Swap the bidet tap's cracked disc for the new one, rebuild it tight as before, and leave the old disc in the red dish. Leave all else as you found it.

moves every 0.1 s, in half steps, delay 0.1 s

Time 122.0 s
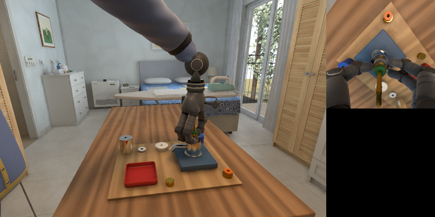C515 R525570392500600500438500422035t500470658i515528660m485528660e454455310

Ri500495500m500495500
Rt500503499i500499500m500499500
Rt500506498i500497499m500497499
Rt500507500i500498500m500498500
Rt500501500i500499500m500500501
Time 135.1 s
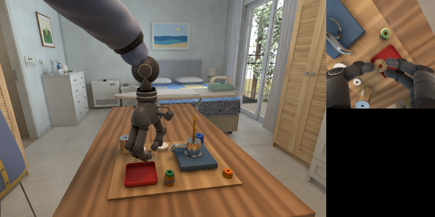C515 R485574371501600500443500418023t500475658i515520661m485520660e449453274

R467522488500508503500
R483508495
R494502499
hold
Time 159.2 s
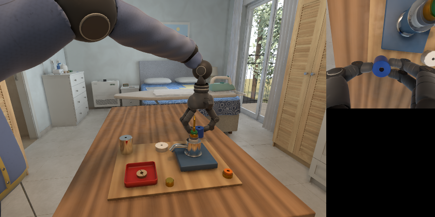C515 R537574422500600500402500480032t500472658i515527660m485527660e459474342

R482404453500474500500e467430473
R478406448498474501500e465432469
R476408445498474501500e467436465
R474420443498474501500e468442461
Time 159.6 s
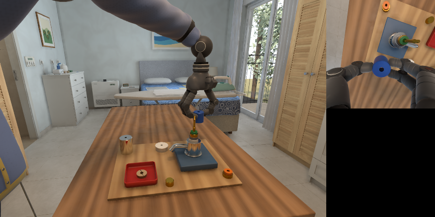C515 R533553412501600500408501461032t500472658i515527660m485527660e452457333

R471442433498476501500e474452443
R472468430500478503500e484466433
R476488442500484503500e493482444
R482500463498490501500e498494463
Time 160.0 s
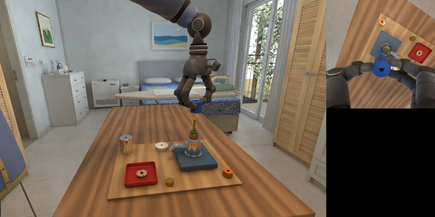C515 R527540398501600500417501445032t500472658i515527660m485527660e445445319

R490502485e500500487
R496500498500498500500e501502502
Re502504506
hold
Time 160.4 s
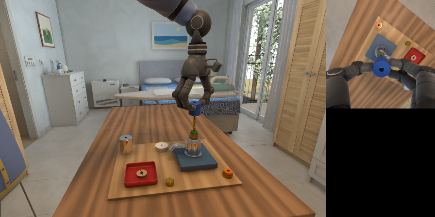C515 R525541392500600500420500440032t500472658i515527660m485527660e445444314

R498498501t500505499i500494498
R497512503t500504499i500495498m500495498
R498528504t500503499i500496498
R498544504t500503499m500496498
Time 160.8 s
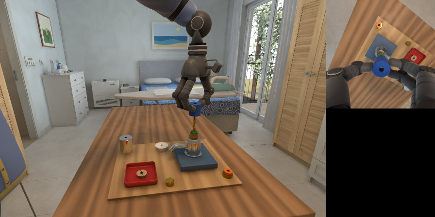C515 R525542392500600500420500440033t500472658i515527660m485527660e445444313

R498550504i500497499
R497542503t500503500m500497499
R497530503
R497528503t500503499
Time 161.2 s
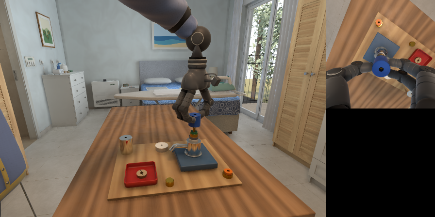C515 R526552393500600500420500441033t500471659i515527660m485526660e449449311

R497536503t500503499
R498546501i500498499
R498550501
R497540503
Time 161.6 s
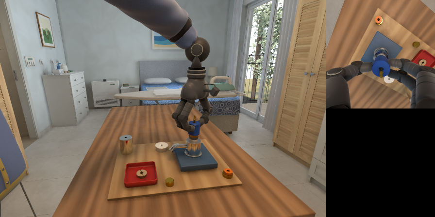C515 R526560393500600500420500440033t500471659i515527660m485527660e452453310

R497522503
R496508501
hold
hold
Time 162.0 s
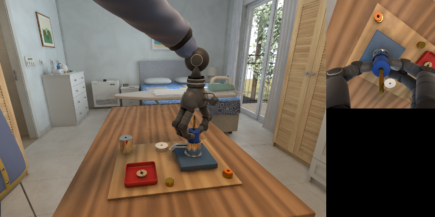C515 R525566393500600500420500440033t500471659i515527659m485526660e455456309

R498502501t500502500m500498500
R498502501498498501500t500501500i500499500m500499500
Rt500499500i500501500m500501500
Rt500498500i500502500m500502500
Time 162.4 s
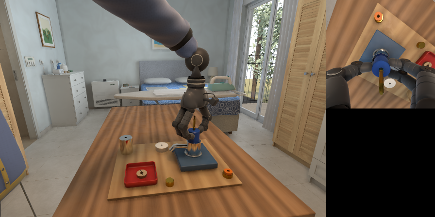C515 R526566393500600500420500440034t500471659i515527659m485526660e455456309

R497500500500498500500t500496500i500504500m500504500
R497494500t500495500i500505500m500505500
R498478501t500495500i500505500m500506500
R497460503t500497500
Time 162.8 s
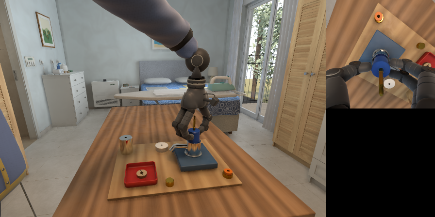C515 R526566393500600500421500439042t500466659i515531659m485531660e455456309

R497436503i500502501
R498418501
R498418501499498498500m500501500
R498432501
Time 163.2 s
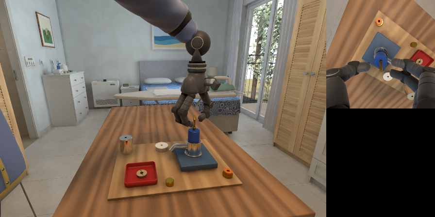C515 R526552393500600500421500439048t500464659i515534660m485534660e450450311

R505460496500496500500
R513492487500492500500
R524528475498484501500e511512501
R533552465498480501500e519522495
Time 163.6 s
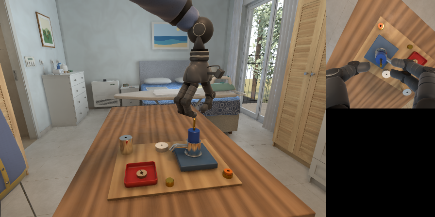C515 R528546390500600500424500435048t500464659i515534660m485534660e447446312

R541566456500474500500
R546574449502470499500
R549576447500470497500e544558472
R548576448499472498500e550574470
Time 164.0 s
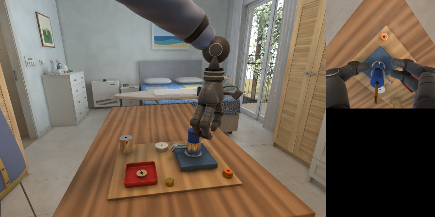C515 R538562380499600500439500421048t500464659i515534660m485535660e452452309

R545574451499472498500e547572472
R541568456499474498500e535558482
R530548468500480497500e525544487
R518530480499488498500e521542488
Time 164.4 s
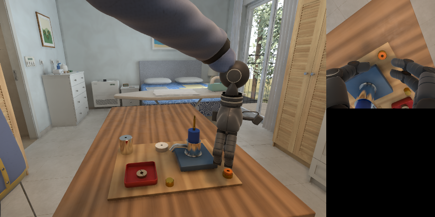C515 R548578369500600500456500410048t500464659i515534660m485535660e461465303

R508510491499494498500e515530493
R500502497e508516501
Re504508505
hold
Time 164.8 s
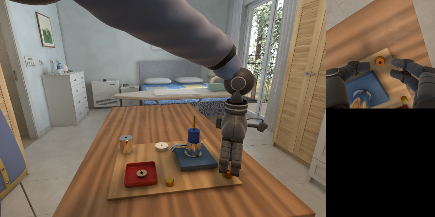C515 R550581367500600500460500408048t500464659i515534660m485535660e463470300

R498498501t500504500i500496500m500496500
R497508503t500505500i500495500m500495500
R495520504t500504500
R497532503i500499500m500500501
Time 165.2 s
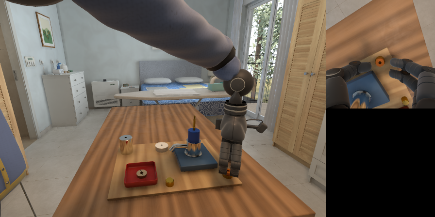C515 R549582367500600500460500408041t500467659i515531660m485531660e463470300

R497536503t500503499i500499499m500499500
R497532503t500501500i500499500
R497520503i500499500
R498508501
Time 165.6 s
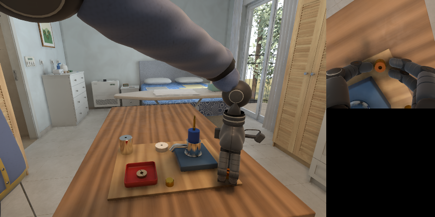C515 R549590368500600500460500408037t500470658i515529660m485530660e465474299

hold
Ri500501500
hold
Rt500504500i500496500m500496500
Rt500511500i500489500m500488500
Rt500502499i500498500m500499500
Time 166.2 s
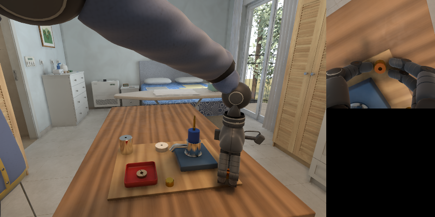C515 R549590368500600500460500408034t500471659i515528660m485528660e466475299

Rt500503498i500498499m500498499
Rt500505497i500497498m500497498
Ri500495498
hold
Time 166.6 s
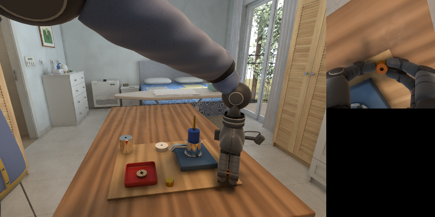C515 R549591368500600500460500408023t500477657i515523659m485523659e466475299

Rt500505499i500495499m500495499
hold
R497494503
R497480503500496500500t500505498i500495498m500494498
R497458503500492500500t500506498i500494498
R492428506500480500500
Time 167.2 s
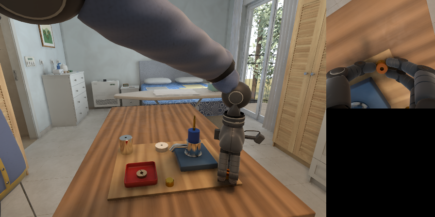C515 R549589368500600500461500408022t500478657i515522660m485523660e465474299

R487408513500470500500
R481398521500464500500
R473398527500462500500
R470398532500462500500
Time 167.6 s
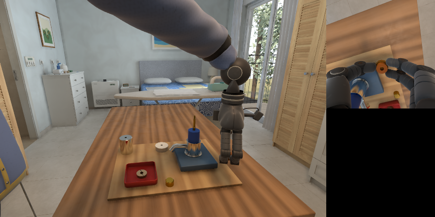C515 R547571370500600500481500402021t500478658i515522660m485523660e459463302

R465402536500462500500
R456410544498462501500
R448424553498462501500
R441450564500464500500
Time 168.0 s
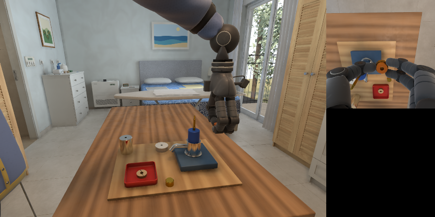C515 R539551378501600500510500400021t500478658i515522660m485523660e449449309

R437476565501468502500
R449494552500476503500
R468502534500484500500
R483502517500492500500
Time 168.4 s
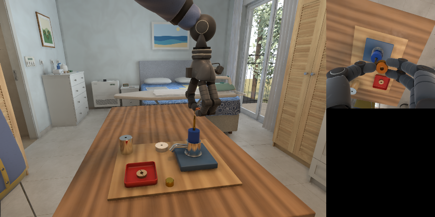C515 R527544390500600500533500406021t500478658i515522660m485523660e443442314

hold
R497498503501500502500
hold
hold
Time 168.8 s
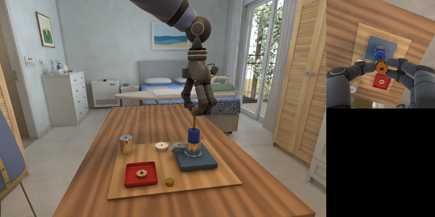C515 R525545392500600500537500407021t500478658i515522660m485523660e443442314

R498496501
R497500503t500507497i500493497m500493497
R497510505
R497518505t500508497i500492497m500492497
R498520504
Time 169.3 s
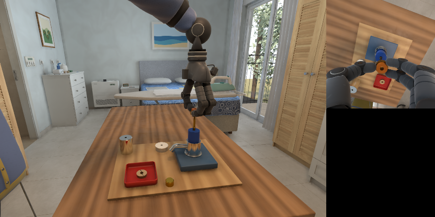C515 R525546393500600500537500407021t500478658i515522660m485522660e444443314

R497522503i500492496
R496526501
R497532503
R497538503
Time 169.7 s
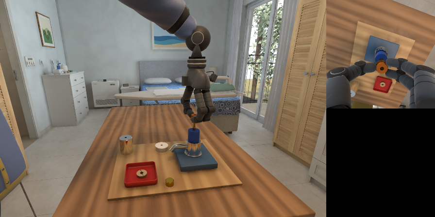C515 R525552393500600500537500407021t500478658i515522660m485522660e446445313

R498538501
R498526501
R497512503
hold
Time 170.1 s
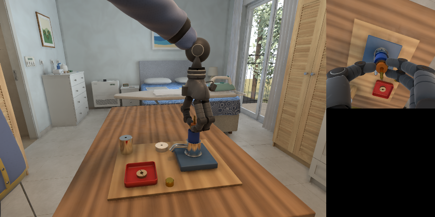C515 R525559393500600500537500407021t500478658i515522660m485522660e449449312

hold
R497504503500546500500e513516497
R497504503500590500500
R496504501500604500500t500507497i500493497m500493497
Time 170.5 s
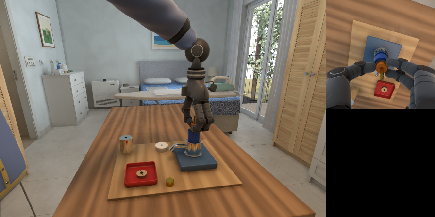C515 R525559393500600500524500403021t500478658i515522660m485522660e450449312

R496504501500604500500
R496504501500604500500m500494498
R496502501500604500500t500507497
R494502502501604502500
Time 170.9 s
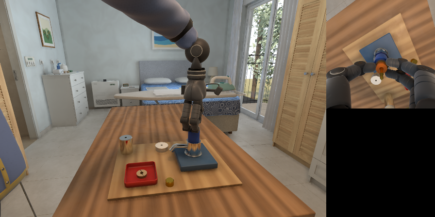C515 R526560393501600500449500414021t500478658i515521659m485522659e455457308

R494502502501604502500e523536494
R494502502500604500500
R495502504498600501500
R495502504498598501500
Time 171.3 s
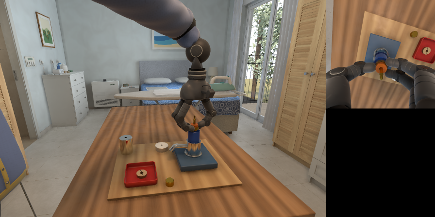C515 R526560392500600500403500475021t500477658i515521659m485521660e459463305

R495502504500596500500
R495502504500596500500e512520498
R495502504500594500500e505508506
R495502504498594501500e504506507
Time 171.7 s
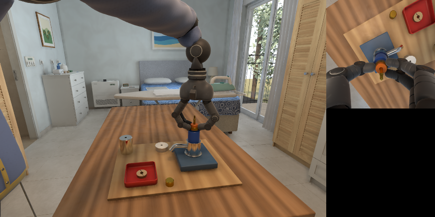C515 R526560392500600500411500546021t500477658i515521659m485521660e462469303

R495502504500594500500e504508505
R497502505500594500500i500495498m500495498e504508505
R497500505500594500500e505508506
R498500504500596500500e505506506
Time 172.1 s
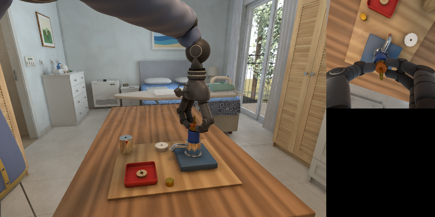C515 R526560392500600500462499592021t500477658i515521659m485521660e462469303

R498502504500596500500e505506506
R498500504500594500500e504506507
R498500504500594500500e504506507
R501500504500594500500e504506507
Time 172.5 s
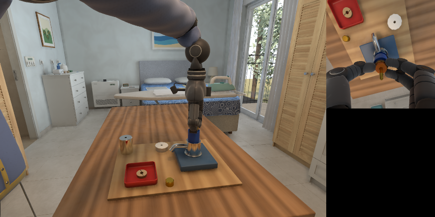C515 R525560392500600500532500595021t500477658i515521660m485521660e463469303

R501500504500594500500e504504507
R500500503500596500500e504506505
R501500502500594500500e504506505
R501500502500578500500e504506505
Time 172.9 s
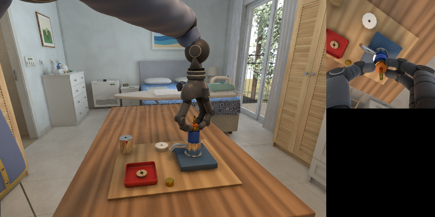C515 R525560392500600500586500551021t500477658i515520660m485521660e463469303

R501500502500540500500
hold
R501500502500502500500
hold
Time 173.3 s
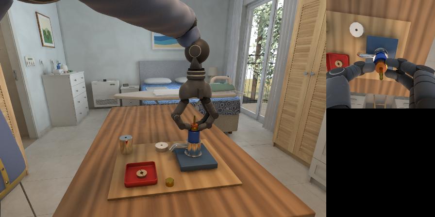C515 R525560392500600500598500519021t500477658i515520660m485521660e463469303

hold
Rt500504499i500498499m500498499e499496508
R501500502500498500500t500501500i500499500m500499500
R501500502500496500500t500499500i500501500m500501500e496494508
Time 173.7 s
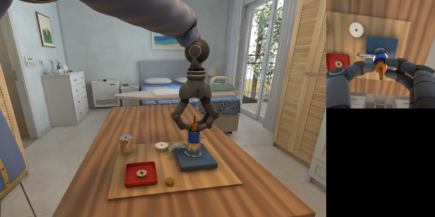C515 R525560392500600500598500518021t500477658i515520660m485521660e462468303

R501500502500490500500t500497500i500503500m500503500
R500500500500458500500t500497500i500505500m500505500
R500500500500420500500t500494501i500508500m500508500
R498496501500404500500t500494501e487476516
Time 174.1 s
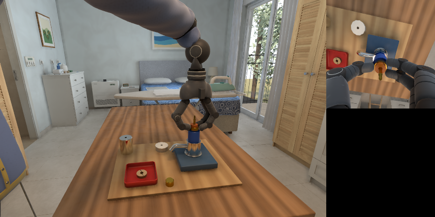C515 R526560392500600500594500533027t500473658i515523660m485523660e461466304

R497496503500402500500t500495501
R495494504499400498500t500499499
R498498501499398498500t500501499e483474517
R498496501500398500500
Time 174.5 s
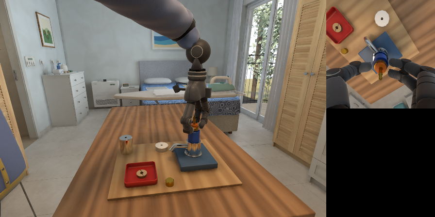C515 R526560392500600500547500588039t500467659i515529660m485529660e458461306

R497496500500398500500e480472519
R498498501500398500500
R497498503500398500500e478472521
R498496501502398499500
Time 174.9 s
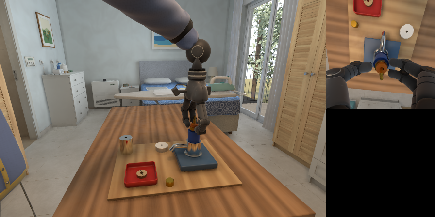C515 R526560392499600500471500596038t500469658i515529660m485529660e453453310

R498496501502398499500
R497498503500398500500e473472530
R498496501499398498500
R498494501499396498500
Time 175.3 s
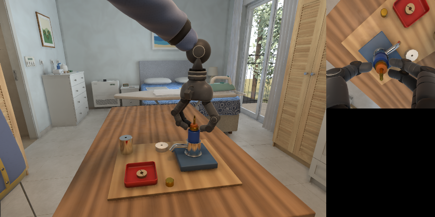C515 R526560392499600500412499548038t500469658i515529660m485529660e447446315

R496496501500398500500
R497498500502398499500e475476526
R498498501502398499500
R497496503500398500500
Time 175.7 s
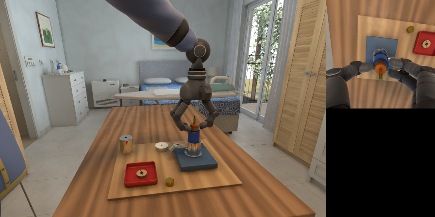C515 R526560392500600499404500472038t500469658i515529660m485529660e440439321

R497498503500398500500
R498496501502402499500
R498496501502406499500e494496512
R498496501500406500500e506504501
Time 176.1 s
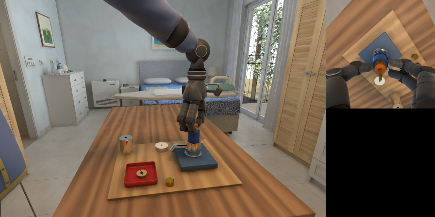C515 R526560392500600500451500413038t500469658i515529660m485529660e433434327

R498498501500408500500e509508498
R498498501500408500500e506506501
R497498503500406500500e506506501
R497496503500418500500e506506501
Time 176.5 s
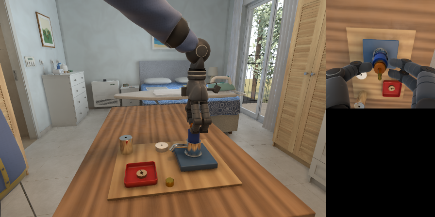C515 R526560392500600500520500402038t500469658i515529660m485529660e433434327

R498498501500454500500
hold
hold
Rt500502500i500499500m500499500
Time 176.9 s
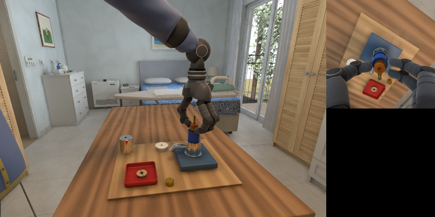C515 R526560392500600500556500417038t500469658i515529660m485529660e433434327

Rt500510500i500490500m500490500
Rt500501500i500499500m500499500
Rt500503499i500498499m500498499
Rt500503497i500499498m500499498
